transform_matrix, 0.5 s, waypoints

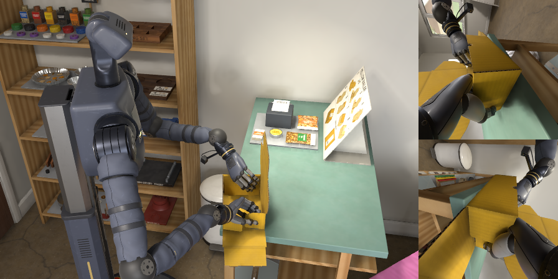R 482 -147 876, 82 -10 -56, 12 99 1, 0, tips 11 39 124, 22 51 126, 4 51 123, -12 50 120, -28 50 110. L 511 46 877, 70 -13 -70, 17 99 -1, 21, tips 15 -29 124, 20 -66 125, 4 -63 124, -12 -60 122, -28 -62 109. Base. Camera 208 -1282 1951, 9 84 -54, 99 -12 -2
right matrix: -0.559 0.123 0.820 0.482 0.076 0.992 -0.097 -0.147 -0.826 0.008 -0.564 0.876; gripper: 0.000; thumb: 0.011 0.039 0.124; index: 0.022 0.051 0.126; middle: 0.004 0.051 0.123; ring: -0.012 0.050 0.120; little: -0.028 0.050 0.110
left matrix: -0.694 0.165 0.700 0.511 0.106 0.986 -0.128 0.046 -0.712 -0.015 -0.702 0.877; gripper: 0.021; thumb: 0.015 -0.029 0.124; index: 0.020 -0.066 0.125; middle: 0.004 -0.063 0.124; ring: -0.012 -0.060 0.122; little: -0.028 -0.062 0.109
base: 0.000 0.000 0.000

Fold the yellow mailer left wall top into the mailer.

right matrix: -0.551 0.119 0.826 0.482 0.073 0.993 -0.094 -0.149 -0.831 0.008 -0.555 0.861; gripper: 0.001; thumb: 0.020 0.076 0.103; index: 0.018 0.026 0.114; middle: 0.005 0.043 0.120; ring: -0.012 0.048 0.119; little: -0.026 0.047 0.109
left matrix: -0.664 0.167 0.728 0.519 0.110 0.986 -0.126 0.046 -0.739 -0.003 -0.674 0.860; gripper: 0.006; thumb: 0.016 -0.042 0.121; index: 0.020 -0.059 0.123; middle: 0.004 -0.061 0.125
